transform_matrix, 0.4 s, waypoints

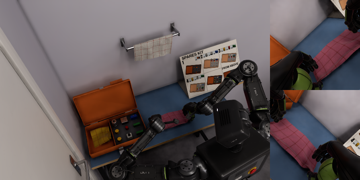R 380 -25 55, 7 3 -100, 100 5 8, 35, tips 15 22 125, 21 72 125, 4 71 125, -13 72 122, -28 74 109. L 409 164 54, 8 -6 -100, -94 32 -9, 34, tips 15 -22 125, 21 -71 126, 4 -71 125, -12 -71 122, -27 -74 109. Base. Camera -305 486 1152, 69 -21 -69, -42 -89 -15
right matrix: -0.057 0.996 0.074 0.380 0.998 0.055 0.027 -0.025 0.023 0.075 -0.997 0.055; gripper: 0.035; thumb: 0.015 0.022 0.125; index: 0.021 0.072 0.125; middle: 0.004 0.071 0.125; ring: -0.013 0.072 0.122; little: -0.028 0.074 0.109
left matrix: -0.329 -0.941 0.076 0.409 -0.944 0.325 -0.060 0.164 0.032 -0.092 -0.995 0.054; gripper: 0.034; thumb: 0.015 -0.022 0.125; index: 0.021 -0.071 0.126; middle: 0.004 -0.071 0.125; ring: -0.012 -0.071 0.122; little: -0.027 -0.074 0.109
base: 0.000 0.000 0.000

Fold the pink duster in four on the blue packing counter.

right matrix: -0.055 0.998 0.016 0.385 0.998 0.055 0.029 -0.026 0.029 0.017 -0.999 0.078; gripper: 0.034; thumb: 0.015 0.022 0.124; index: 0.021 0.071 0.125; little: -0.028 0.073 0.109
left matrix: -0.327 -0.945 0.014 0.413 -0.944 0.326 -0.051 0.163 0.043 -0.030 -0.999 0.077; thumb: 0.015 -0.022 0.124; index: 0.021 -0.071 0.125
